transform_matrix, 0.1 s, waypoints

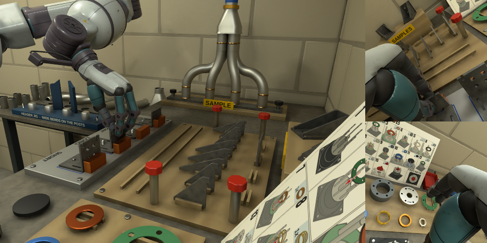R 774 -59 322, 0 0 -100, 100 -1 0, 119, tips 21 -14 152, 30 130 154, 6 130 155. L 628 354 63, 10 8 -99, -91 -39 -13, 0, tips 21 -47 153, 30 -66 154, 6 -67 154. Base. Camera 1164 31 295, -66 68 -33, 71 70 2
right matrix: 0.012 1.000 -0.001 0.774 1.000 -0.012 0.001 -0.059 0.001 -0.001 -1.000 0.322; gripper: 0.119; thumb: 0.021 -0.014 0.152; index: 0.030 0.130 0.154; middle: 0.006 0.130 0.155
left matrix: 0.399 -0.911 0.105 0.628 -0.916 -0.392 0.082 0.354 -0.033 -0.129 -0.991 0.063; gripper: 0.000; thumb: 0.021 -0.047 0.153; index: 0.030 -0.066 0.154; middle: 0.006 -0.067 0.154
base: 0.000 0.000 0.000

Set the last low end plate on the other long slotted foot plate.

right matrix: 0.023 1.000 0.003 0.773 1.000 -0.023 0.003 -0.060 0.004 0.003 -1.000 0.321
left matrix: 0.399 -0.912 0.099 0.630 -0.914 -0.386 0.129 0.351 -0.079 -0.142 -0.987 0.061; thumb: 0.024 -0.071 0.143; index: 0.029 -0.051 0.148; middle: 0.006 -0.061 0.151
